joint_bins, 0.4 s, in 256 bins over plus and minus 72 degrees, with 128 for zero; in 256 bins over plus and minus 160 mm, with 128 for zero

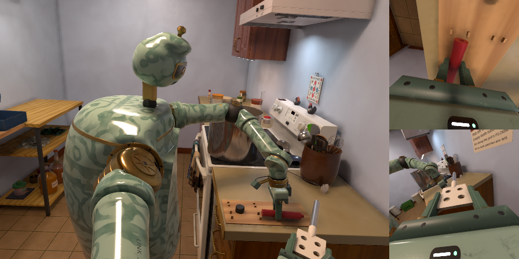R joints 59 81 -79 116 10 36 -133, 446 -222 189, 47 88 -1, 88 -47 -12, 63. L joints 100 28 -115 95 -116 74 -136, 507 138 26, 13 -1 -99, 6 100 0, 25. Torso joints 373. Base. Camera 170 -693 597, 1 95 -30, 100 0 6

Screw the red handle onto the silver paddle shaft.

129 121 128 132 135 115 90 124 137 135 134 130 135 135 133 0 128 128 128 128
